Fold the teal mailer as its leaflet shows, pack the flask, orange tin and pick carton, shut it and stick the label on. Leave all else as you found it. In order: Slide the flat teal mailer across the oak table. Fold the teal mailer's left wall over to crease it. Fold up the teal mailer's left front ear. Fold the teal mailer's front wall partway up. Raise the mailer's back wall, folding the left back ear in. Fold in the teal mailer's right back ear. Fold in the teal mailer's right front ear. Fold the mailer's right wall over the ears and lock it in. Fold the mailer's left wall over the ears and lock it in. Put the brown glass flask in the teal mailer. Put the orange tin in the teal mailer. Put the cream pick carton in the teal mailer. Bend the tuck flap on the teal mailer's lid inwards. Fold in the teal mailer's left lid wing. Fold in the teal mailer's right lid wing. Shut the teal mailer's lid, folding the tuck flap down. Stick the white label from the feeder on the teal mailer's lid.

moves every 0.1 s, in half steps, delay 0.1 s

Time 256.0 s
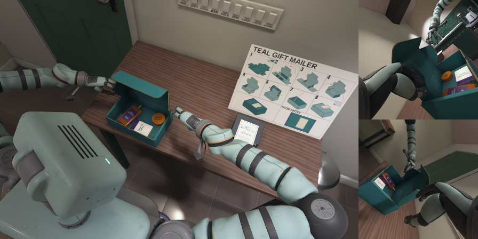C561 R506676348484587547432456558050t513508604i518571605m503571605e572620262 L435690386557582495418557500000t514463601i518456603m504451603e341639346

R502506521482514527500 L499514504504534504500t499511504i500492503m500497502
R499506524482514527500 L500514503504534504500i500492503
R499506524482514527500 L499512501506536503500
R499506524482514527500 L499512501506536503500i499497500m500497501
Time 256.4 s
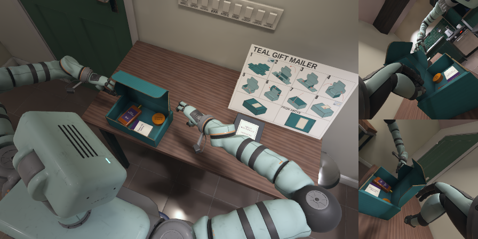C561 R506678353472588538446453570050t513508604i518571605m503571605e572623265 L434693387552584485419555521008t513470604i518449605m504449605e346642351

R499506524482514527500 L501510501503528503500i499499500m500497501
R498506526481514526500
R499506524481514526500 L500498497
R498506523482516527500
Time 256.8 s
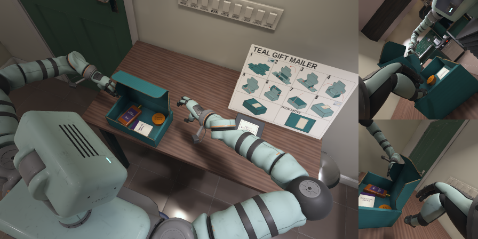C561 R505680359455585528466456583050t513508604i518571605m503571605e570625272 L434695388548585478423553535014t513474605i518448605m504447606e353644355

R498508523482516527500
R499508524482514527500 Lm499500500
R499508524482514527500
R499508524482514527500
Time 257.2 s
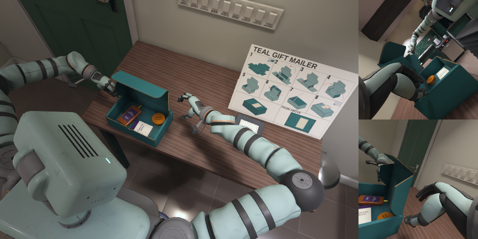C561 R504682364443579522483462591050t513508604i518571605m503571605e570628275 L434695388548585478423553535014t513474605i518448605m503447606e353644355

R499508524482514527500 Lm500501500
R499508524481514526500 Lm501501500
R499506518486512520500
R497500509493506510500
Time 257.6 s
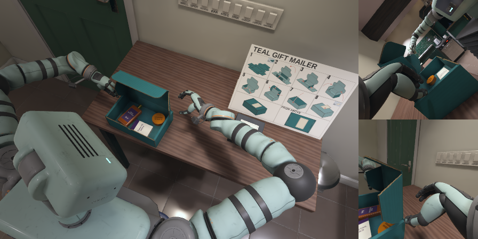C561 R504684370429568518500474597050t513508604i518571605m503571605e568631281 L434695388548585478423553535013t513474605i518448605m503448606e353644355

hold
hold
hold
hold
hold
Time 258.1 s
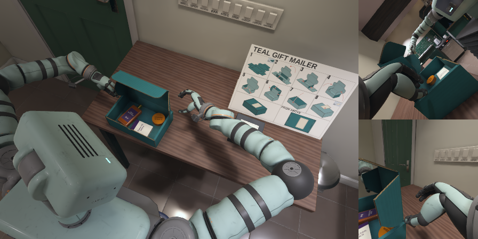C561 R504684371428567518501475597050t513508604i518571605m503571605e568631282 L434695388548585478423553535013t513474605i518448605m504448605e353644355

R498500493 Lm500499500
hold
hold
Lm500499500
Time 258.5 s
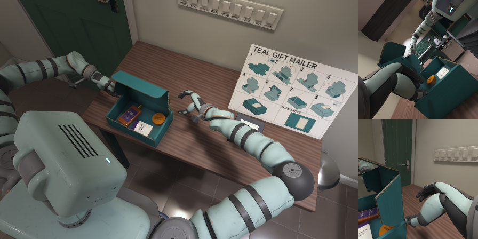C561 R504684370428567518501475597050t513508604i518571605m503571605e568632281 L434696388548585478423553535013t513474605i518448605m504448605e353644355

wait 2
L500510497501502501500
L499524499m499499500
L499528499
R497496497 L499526499
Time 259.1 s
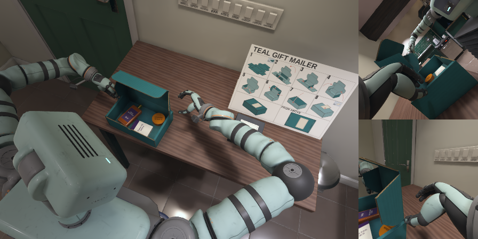C561 R504684370428567518501475597050t513508604i518571605m503571605e568632281 L434699388548585478423553536014t513474605i518448605m503447605e353646356

R483494495501502499500 L500524497
R467494491 L500520497
R462494488503500500500 L500520497m501502501
R460494490504498498500e503546503
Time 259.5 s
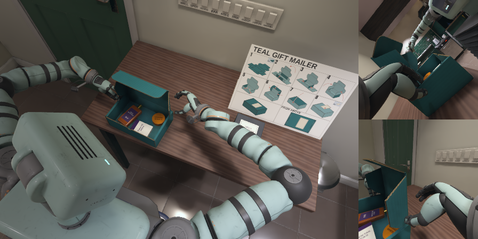C561 R499683369429568519502474597050t513508604i518571605m503571605e569637281 L433702388549584478423554536016t513474605i517446606m503445605e354648356

R460490492506500497500e499540507 L501520496500502503500i500503500m501504501
R460486492507500498500 Li500503499m501505501
R460486492510500496500 Li500504499m501506501
R463484492513500495500
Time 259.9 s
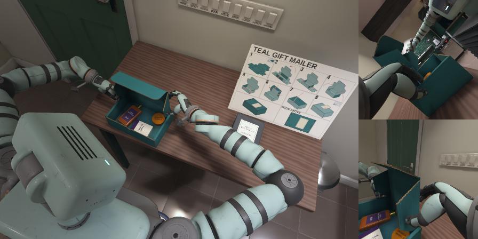C561 R489681367431569523500469595051t512508604i518571605m503571605e569649282 L433702388550584478424554536016t513474605i518446606m503444605e354649357

R476488496508500497500 Li500504499m501507501
R490494499i500499501 Li500504499m501507500
Li500505499m501508500
Ri500498500
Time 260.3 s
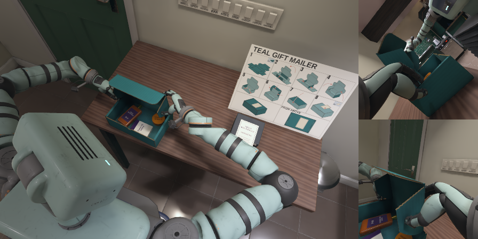C561 R486680367432569526500465594051t512507604i518572606m503571605e569652283 L433702388550584478424555536015t513474605i518447606m504445605e354649357

R497498500 Lm500509500
R491504489511500494500i500498500
R485512475525500488500i500498500
R484516471529500487500 Lm501509500
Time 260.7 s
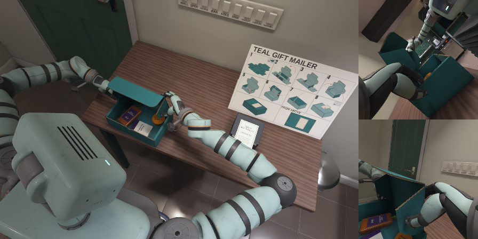C561 R485681364435569532498457590051t512507604i518571605m503571605e569659280 L433702388550584478424555536015t513474605i518448606m503446606e354649356

R484516474531500485500t502502501 Li500504498
R485518475531500485500 Lm501510499
R485518478531500485500i500497500
R488520480531500485500t501500500i500498500
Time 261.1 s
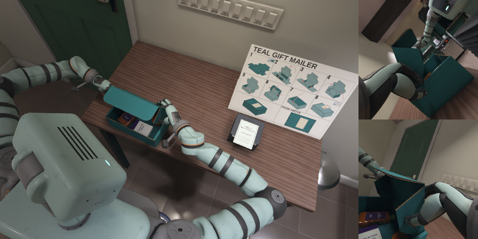C561 R483685359443567548492438578050t512508605i517572605m503571605e567674275 L433702388550584478424555536014t513474605i518449604m504446606e354649356

R491522480531500485500t501504500i500496500m500498500 Li499502500
R495524479529498487500t500509499i500492500m500496499
R501524479528498485500t500514498i500487499m500494499 L503522494m501511497
R504516484518500490500t500508499i500490500m500496500
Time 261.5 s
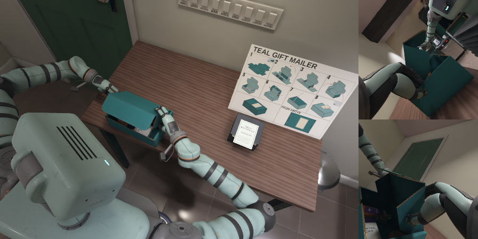C561 R482690356449561560485425564045t513513605i517573605m503568605e565685269 L433702388551583478425555536014t513474605i517449605m503445607e354649356

Ri500490500m500497500 Li500502500m500512496
Rt500498500i501492500m500498500 Lm500513496
Rt501497501i500493500m500499500 Li500501500
Rt501496501i500495500 Lm501513495
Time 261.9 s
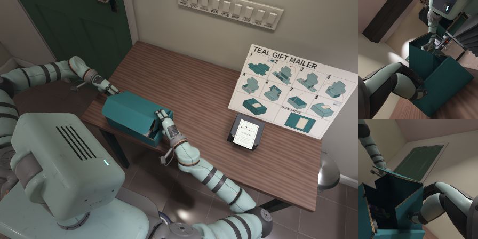C561 R482691355452559564483422560040t512517604i517572606m503567605e563689265 L433702388551583478425555536014t513474605i517449605m503446607e354649356

Rt501496500
hold
Rt500497500i500496500 Lm500514494
Rm501500500 Li500500499
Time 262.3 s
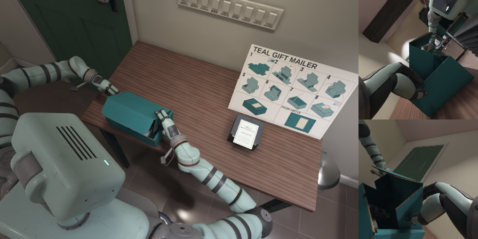C561 R482691355452559564483422560044t512513604i517572606m503567605e563689265 L433702388551583478425555536014t513474605i517449605m503446607e354649356

Li500499500m501514493
hold
Rm500499500 Lm501515493
R498494496490500504500t501499500i501497500m499501500 L504522493497500503500
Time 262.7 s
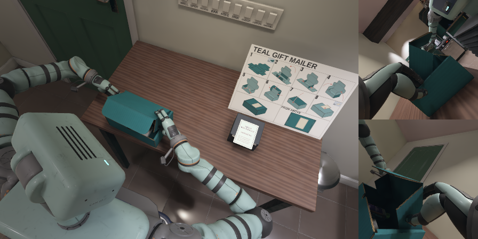C561 R482691355451559564483422560046t512511605i517572606m504567605e563689265 L433702388551583478425556535015t513474605i518448605m504445606e354649356

R498488490476500513500t501496500i501499500m499504500e519458518 L504524493493500493500m500516492
R498482487468498516500t501494500i500501500m500506500e523444522 L503524494491502486500
R497480489465498516500i500502500m500505500e522444521 L500524497491502486500m501516493
R497480489465500516500t500496500e519444521 L499524499491500486500i501500500
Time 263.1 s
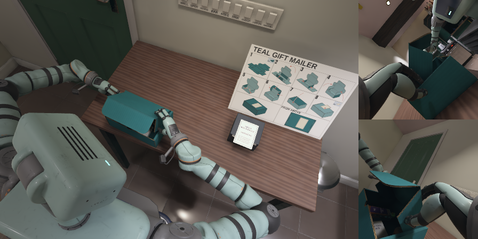C561 R482688352444566551491435575055t513506605i517574606m503573605e567679268 L434703388561574473433567532013t513474605i517448605m503448604e355655357

R497482489468500516500t500498500e516444518 L499524499490500485500
R496480490468500516500m500501500e515446517 L500524497493500490500m501515495
R496480490466500515500
R497482489465500516500i501498500 L501520496499500504500
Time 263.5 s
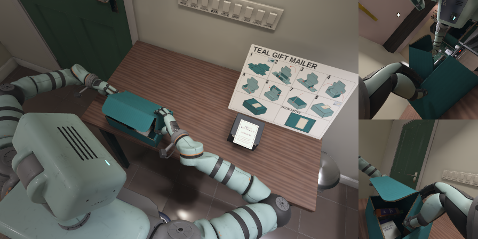C561 R481684349437569536498452588058t513504605i517576606m503575605e570671271 L434703388569566470441575529014t513474605i518447605m504447605e356659357

R497482492466500518500 Li499501500
R497482494468498516500 Lm500517495
R497484494468498516500m500497500 Li499502500
R497484494466500515500 L501518496
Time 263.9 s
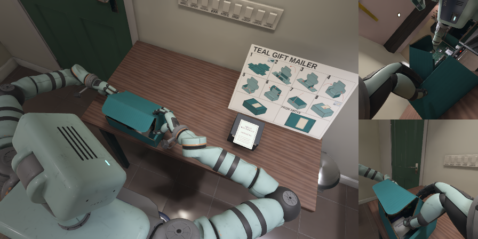C561 R480680347427566517502478598059t513504605i518574605m503577605e572657274 L433703388569566469441575528015t513474605i518446606m503446606e356659357

R496484496465500516500i499500500m501496499
R489486500469500515500 Li500503500m502518493
R478488506475500512500m500496499
R452492518483500509500m500496500 Li500503499m502518493
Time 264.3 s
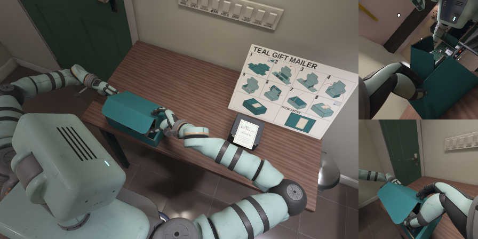C561 R478677346421561504504499600058t513504605i518574605m504575605e572650276 L433703388569566470441575529015t513474605i517447606m503446606e356659357

R426496534492500503500e457514580
R409498543
R403498546500500500500 Lm499519492
R409498543503500500500m499499501
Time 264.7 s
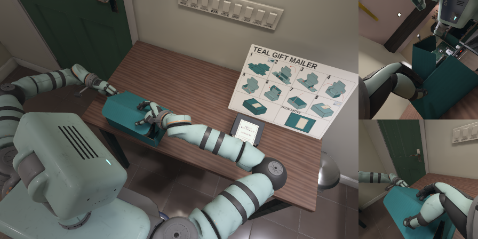C561 R462677354419559500503505600056t513504605i517574605m504572605e563651292 L434703389569566469441575528014t513474605i518448606m506446606e357659357

R419500539507500498500m499500501
R443504523515500493500 Li500502499
R470506508525500488500
R489508500531500485500m500501500 L498520490502502504500m496520491
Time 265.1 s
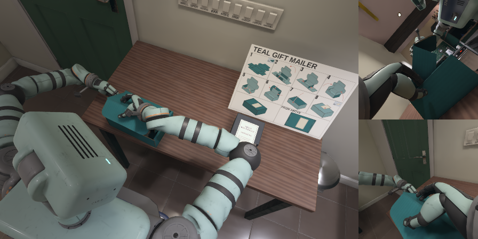C561 R448678361422563506503495600057t513504605i517574605m503573606e549658306 L434703389569566469441575528014t513474605i518448605m508446606e357659357

R494510497534502485500
R496510496531502485500e494530497
R496512496528500485500e496526496 Lm495520491
R497514497527500487500e496530493 Li499500500m495520490
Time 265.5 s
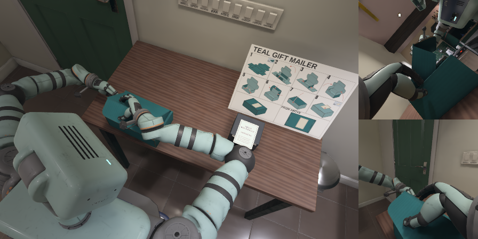C561 R447680360430568521501471596057t513504605i517574605m503574605e547665305 L434703388569565469441576528013t513474605i518449605m508447606e356659357

R499518501524500490500e497532492
R502522507521500490500
R506526511520500491500
R504520510513500493500t498501500 L503520506i500500501m506520490
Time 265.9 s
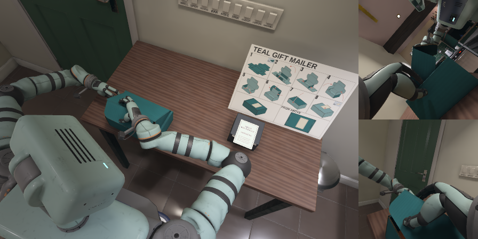C561 R447684360435569532499457590058t514504605i517574605m503575605e547669304 L433703387569565469441576529013t513474605i517448605m499447605e356659356

R502510507
Rm500499500
R502502504500500500500
hold
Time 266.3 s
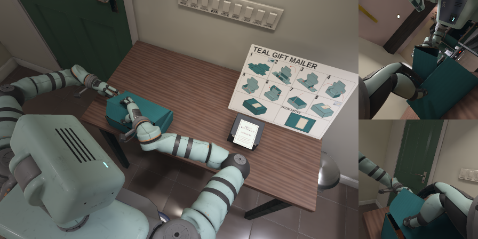C561 R448686361437569535498453588058t514504605i517574605m503575605e546672303 L433703387569565469442576530014t513474605i518447606m500448605e357659357

Rt497501500 Li500501499m505521490
hold
R503506508497500503500
R506516517494500503500m500498500 Lm504521490
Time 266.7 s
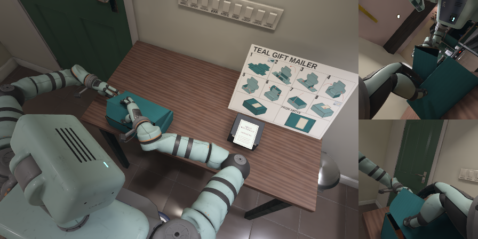C561 R448686361436569535498453588058t513504605i517574605m503575605e546672303 L433703387569565469442576530014t513474605i518447605m500447605e357659357

R507520518494500503500t497501499m500498499
R507518515494500503500 Li500502500
R504512510496500502500
Rt497502500
